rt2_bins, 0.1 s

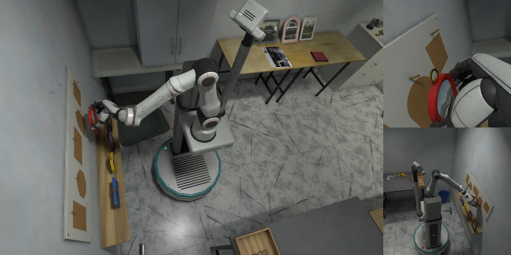R -93 -624 394, -1 -78 -62, -100 3 -1, 104, tips 21 5 177, 30 129 178, 5 130 178, -17 124 173, -39 125 156. Base. Camera 642 -407 1419, -46 25 -85, 29 95 12

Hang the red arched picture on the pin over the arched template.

0 128 128 128 128 128 128 89 128 128 128 128 127 128 128 128 128 128 128 128 128 128 128 128 128 128
